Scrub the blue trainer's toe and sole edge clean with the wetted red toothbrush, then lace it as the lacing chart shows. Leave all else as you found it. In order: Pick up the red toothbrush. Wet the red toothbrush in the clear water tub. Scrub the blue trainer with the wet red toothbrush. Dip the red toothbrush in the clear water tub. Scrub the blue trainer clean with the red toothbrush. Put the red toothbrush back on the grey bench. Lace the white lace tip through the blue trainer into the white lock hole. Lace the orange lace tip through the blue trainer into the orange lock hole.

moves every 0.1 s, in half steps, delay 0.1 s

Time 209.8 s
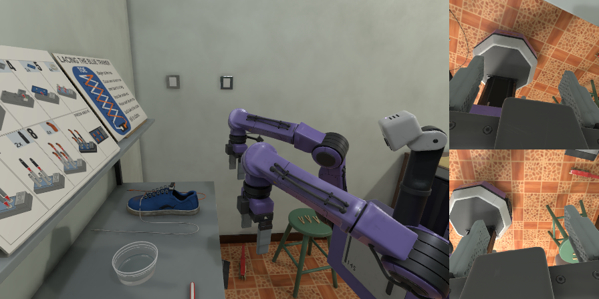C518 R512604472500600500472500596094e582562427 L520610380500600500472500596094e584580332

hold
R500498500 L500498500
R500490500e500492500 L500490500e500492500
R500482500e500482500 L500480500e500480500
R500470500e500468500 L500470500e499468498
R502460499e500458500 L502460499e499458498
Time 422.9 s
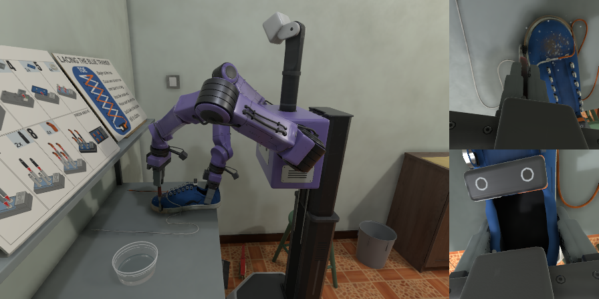C518 R482639482472596497489500599072e498510519 L437611459488599510520493598009e494523396

L551500513507446485500e517470513
L539502514506450491500e517472510
L523500511
L510500510505486497500
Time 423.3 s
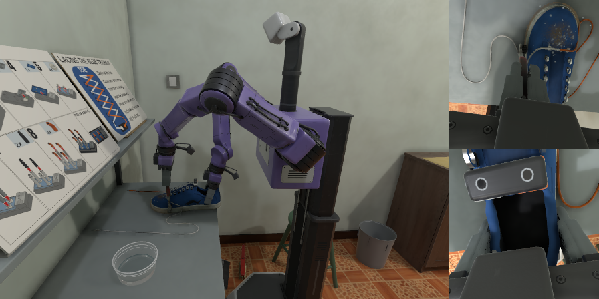C518 R482639482472596497489500599072e498510519 L445611459493599507489492599009e497517399

hold
hold
hold
L487500499506476501500
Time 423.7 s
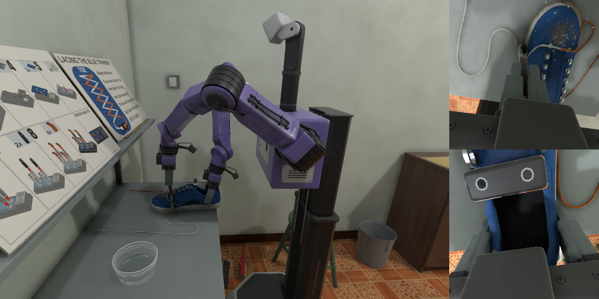C518 R482639482472596497489500599072e498510519 L446611460493600506482492598009e497516400

L475500493505458504500
L457500491504470509500
L445500492503502518500
L446500497502536520500e492516479
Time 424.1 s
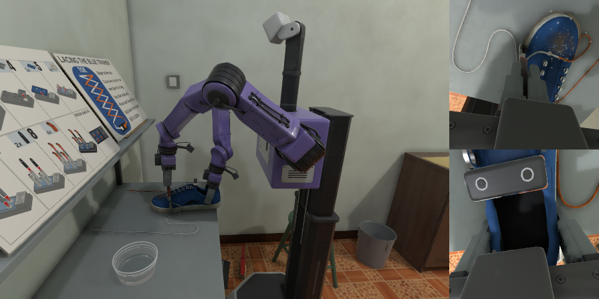C518 R482639482472596497489500599072e498510519 L444611459491599506467491594009e498515402

L454502498503556525500e492522464
L461502504503570525500e491526457
L467502509499574523500e490528463
L470500517494576522500e487528475
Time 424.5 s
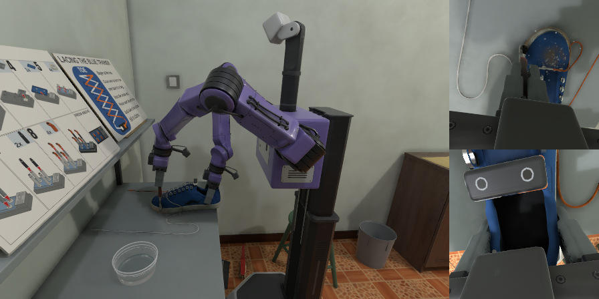C518 R482639482472596497489500599072e498510519 L436611458481598510494489599009e496518398

L470500524490574520500e485528486
L472500530486576518500e483530497
L475502533483578517500e481532504
L477502536481584514500e479536508
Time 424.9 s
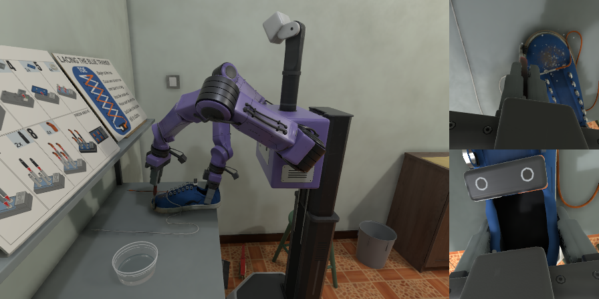C518 R482639482472596497489500599073e498510519 L432611461475596513538498592009e494523396

L479500540478588511500e478538514
L482500547472590505500e475540533
L487500554467592502500
L494502556464596498500
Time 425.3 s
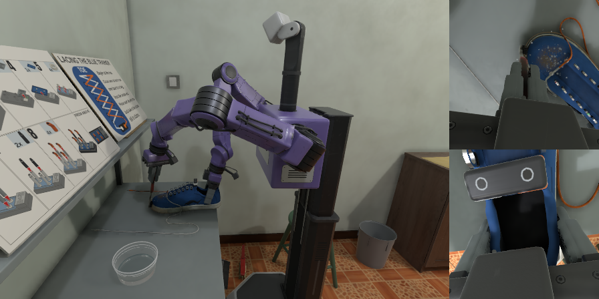C518 R482639482472596497489500599073e498510519 L428611468475596511578513561009e490528399

L501502553464602494500
L505504548465604493500e482542554
L508504541471594491500e485540545
L503502505495536494500e494520495
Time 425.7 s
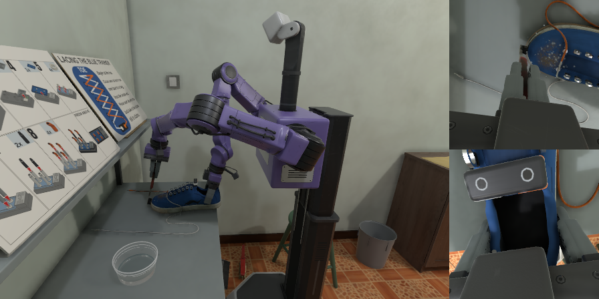C518 R482639482472596497489500599072e498510519 L427611476479598502598521504009e486534410

L500502466522470496500
L499502437542424497500
L503502429544410496500e523474402
R500514500 L510502439539408492500e526472423
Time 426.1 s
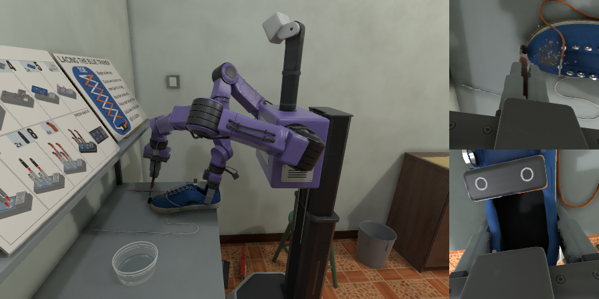C518 R482639482472596496488500599073e498510519 L427611474479597508598521504009e487535405

L515502450531410488500e523474446
L518504460526414484500
L520504463523420481500
L523504466520424480500
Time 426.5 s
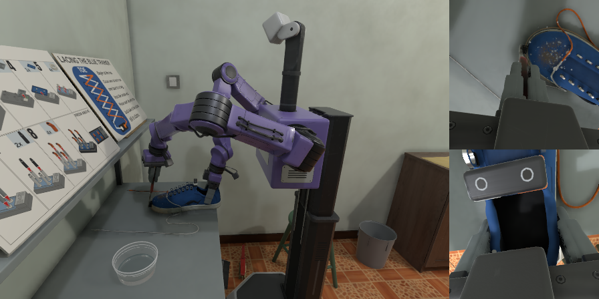C518 R482639482472596496488500599073e498510519 L429611465475595516582512557009e491530394

L523504471518426480500
L525502477514426478500e515474497
L526502484510426476500e511474509
L529502492507426475500e510474520
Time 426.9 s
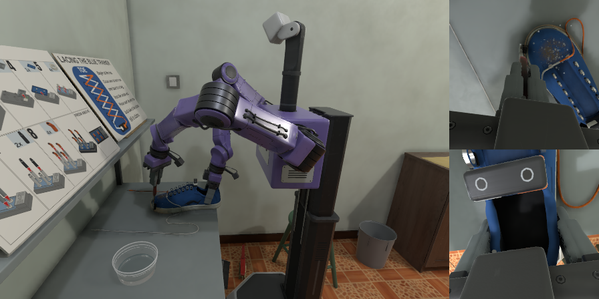C518 R482639482472596496488500599073e498510519 L433611459477596516549497587009e494524392

L530500498504430475500e507476527
L540502504503440476500
L546500506502452479500
L549500509506456484500
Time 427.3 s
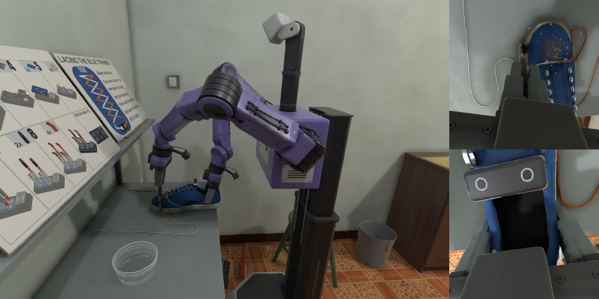C518 R482639482472596496488500599073e498510519 L438611458484598510509492599009e496520396

L545500512505456489500
L530500511505466494500
L516502508
hold
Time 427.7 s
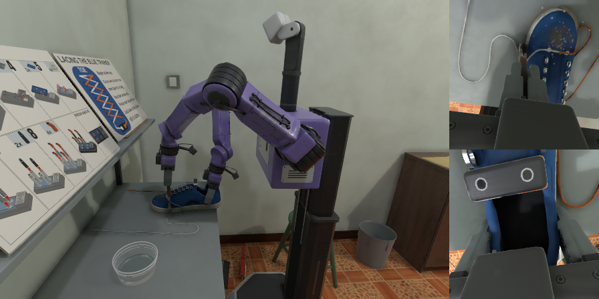C518 R482639482472596496489500599073e498510519 L446611459488599506483492598009e499514400

hold
hold
L486500500505482497500
L472500495505468494500e492508503
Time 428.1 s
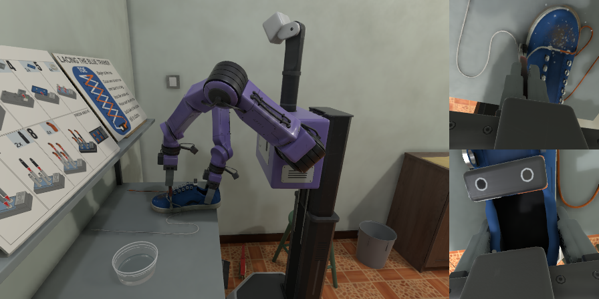C518 R482639482472596496489500599073e498510519 L447611459489599506480492598009e499514401

L455500495504478499500e488514501
L446500497504506509500e489518491
L447502498504538519500e491520477
L454500501503556525500e493520466
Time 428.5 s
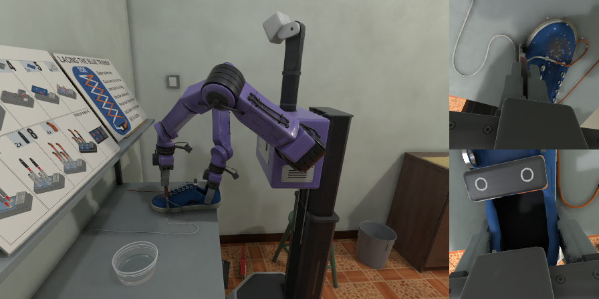C518 R482639482472596496489500599073e498510519 L442611458490599506470491595009e497516401

L462502505503568525500e495522459
L467500509500574524500e493526463
L468502518494576522500e488528477
L470500524491576521500e487528485
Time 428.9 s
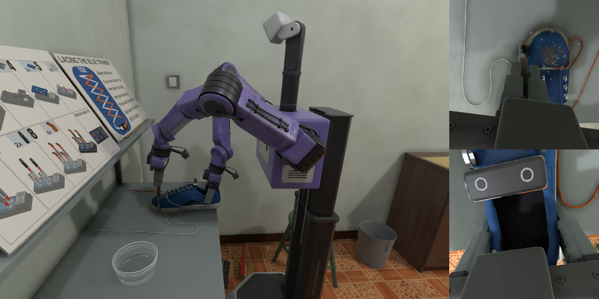C518 R482639482472596496489500599073e498510519 L435611458481598511506490599009e496520397

L474500529486576518500e483530497
L475500533484580516500
L477500536481584514500
L479502540478588511500
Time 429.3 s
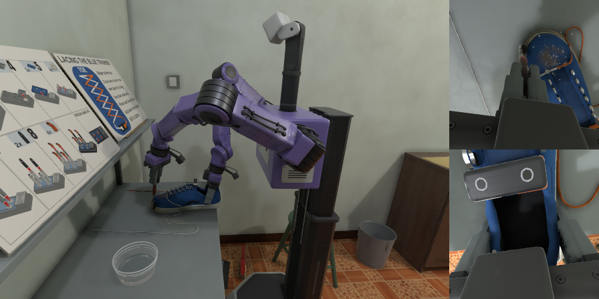C518 R482639482472596496489500599073e498510519 L431611462475596513550501587009e493524396

L483500549472590505500
L485500555467594502500e474540553
L494502556464598498500e475542557
L502504555462600498500e480538561
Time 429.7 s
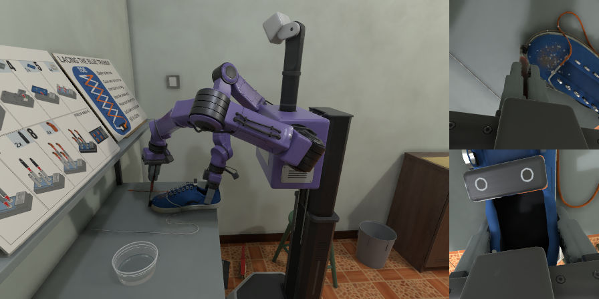C518 R482639482472596496489500599073e498510519 L427610470477597510586515548009e489530402

L506504550464602494500e485538555
L509504543470592492500e489534547
L503502505495536494500e495516496
L500502466522472496500
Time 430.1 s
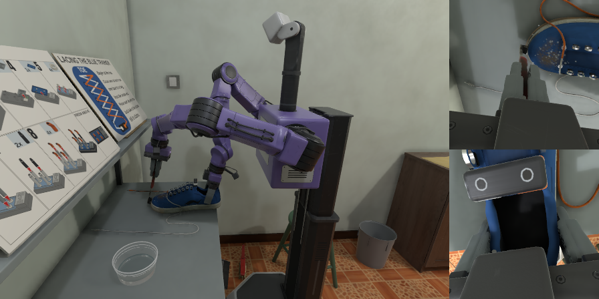C518 R482639482472596496489500599073e498510519 L427611478480598500597520489009e486536412

L500502438540426498500
L504502430544410496500e522476403
L510502439537408490500e523478422
L514504451531410488500
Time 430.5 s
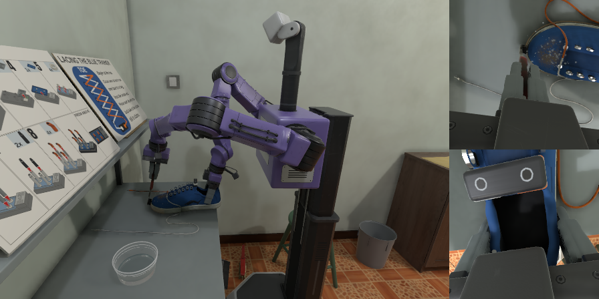C518 R482639482472596496488501599073e498510519 L428610471478597511596520517009e488534401

L518504460527416486500
L520504463523418484500
L524504465520424480500e518476477
L525502470518426477500
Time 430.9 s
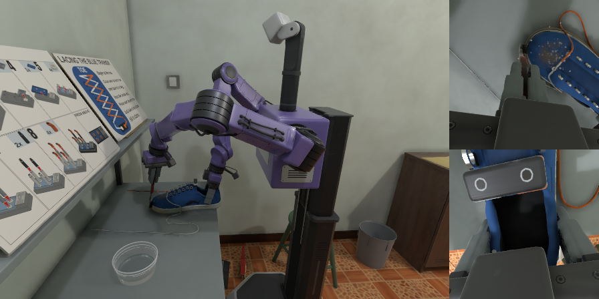C518 R482639482472596496488501599073e498510519 L430611463475595516576509565009e492528393

L526504479515426477500
L527500486511426475500
L528500495506426474500e508476521
L530500501503430473500
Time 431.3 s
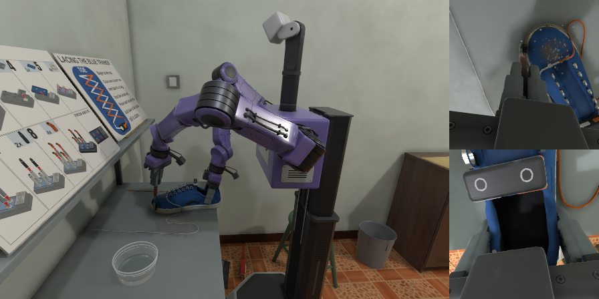C518 R482639482472596496488501599073e498510519 L434611459479597515541495591009e494523392

L537502503504440475500
L546502506505450479500
L551500510506454484500
L548500512506454488500
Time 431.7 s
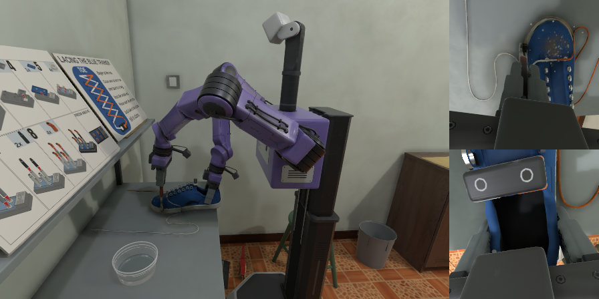C518 R482639482472596496488501599073e498510519 L440611458487599508503492600009e496519397

L534500513507466493500
hold
L506500508505494497500
hold
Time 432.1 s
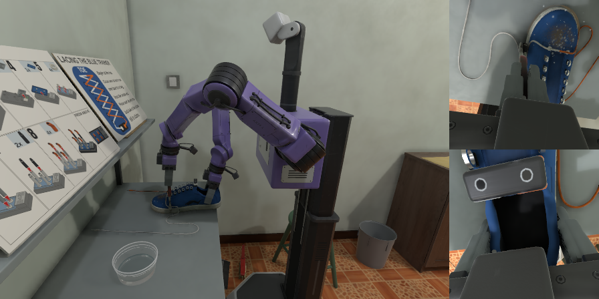C518 R482639482472596496488501599073e498510519 L446611459489599506482492598009e499514400

hold
hold
hold
L487500499506480495500
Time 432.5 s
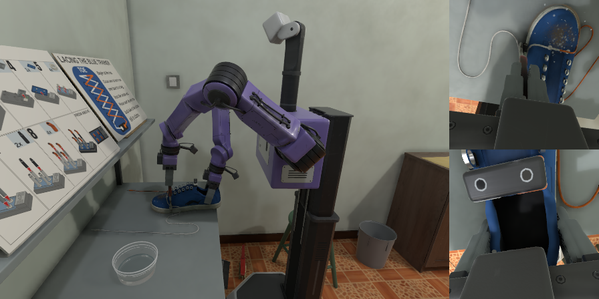C518 R482639482472596496488501599073e498510519 L447611459490599506481492598009e499514400

L475500496505464494500e496506501
L458500493506476501500
L448502496503506510500
L449502497504538519500
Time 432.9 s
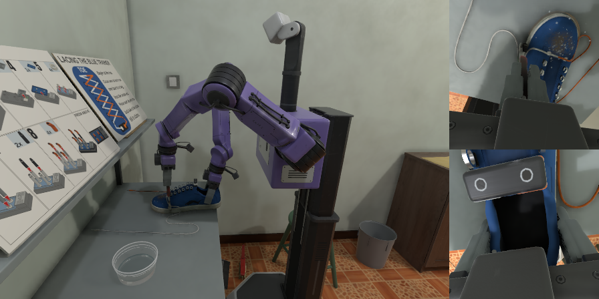C518 R482639482472596496488501599073e498510519 L444611458492600506468492594009e498515401

L456502500504556522500
L464502504503568525500e494524460
L467502509500574524500e492528461
L470502517494576522500e489530474
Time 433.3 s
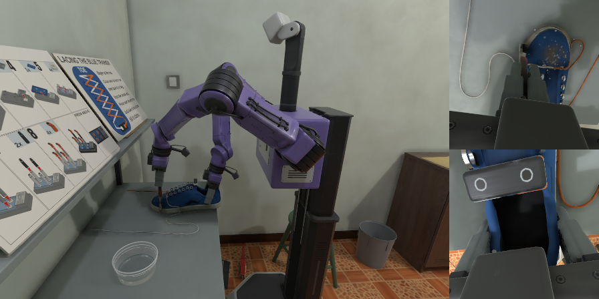C518 R482639482472596496488501599073e498510519 L437611458483598510496489599009e496519398

L470500524490574520500
L474500529486576518500
L475500533483578514500
L477500536482582513500
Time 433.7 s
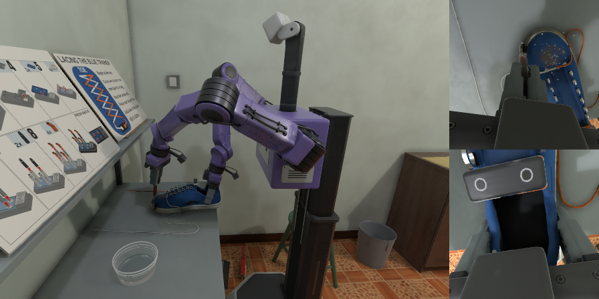C518 R482639482472596496488501599073e498510519 L432611461477597512540498592009e494523396

L479500540480586510500e478538514
L482500547473590507500e476538532
L485500555467594502500e474540553
L494502556464598498500e476540559
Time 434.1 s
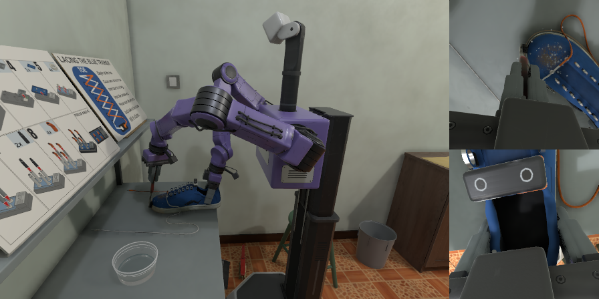C518 R482639482472596496488501599073e498510519 L428610467476597510578513561009e490529399

L501502553464600494500e481540556
L506504550465600493500
L508504541471590491500
L503504505495536494500
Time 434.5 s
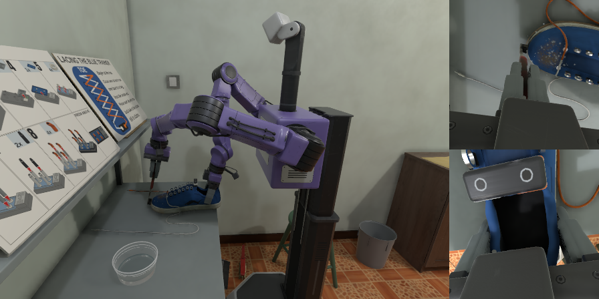C518 R482639482472596496488501599073e498510519 L427610476479598501598521504009e486535410

L500502466522474496500e506494439
L500502438540428498500e514482403
L504502430544410496500e520480402
L510504439537410493500
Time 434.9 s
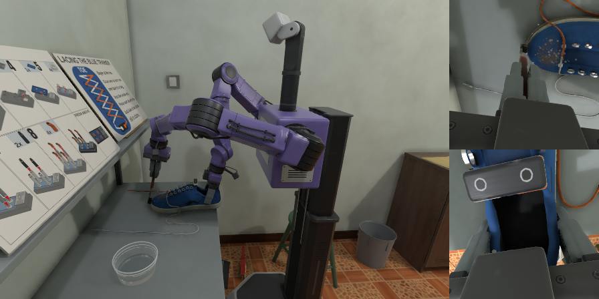C518 R482639482472596496488501599073e498510519 L427610474479598507598520503009e487535404

L514502451531412488500
L518504460526416484500
L520504463522418482500e521474470
L523504466520422480500
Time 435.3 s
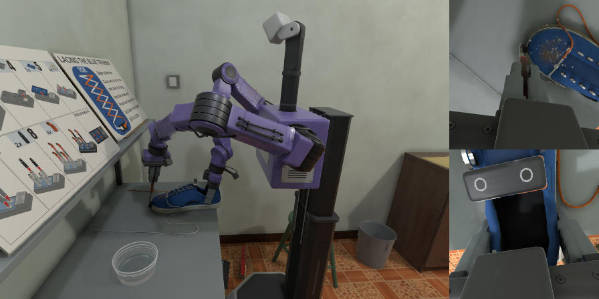C518 R482639482472596496488501599073e498510519 L429610464476596515583512555009e491530394

L523502471519426479500
L525502477514426478500
L525500487511426477500
L528502495505428477500e510474520
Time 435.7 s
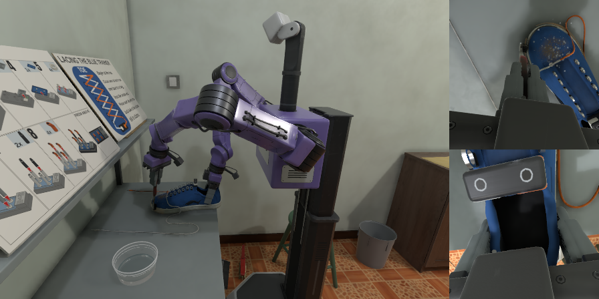C518 R482639482472596496488501599073e498510519 L433611459479597516550497586009e494525391

L530500501503432476500e507476524
L538500502503442476500e508480519
L546500506504450478500e510478515
L549502509504452482500e515474511
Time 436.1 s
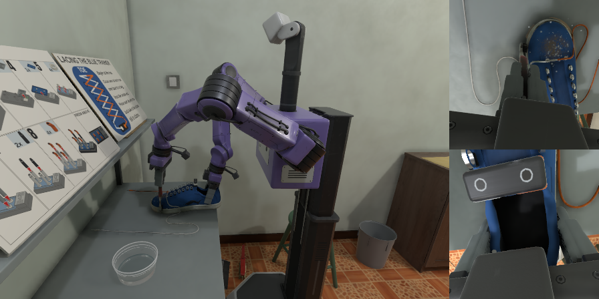C518 R482639482472596496488501599073e498510519 L438611458486598510511492599009e496520395

L545500512505452489500e517470513
L530500511504464495500
hold
hold
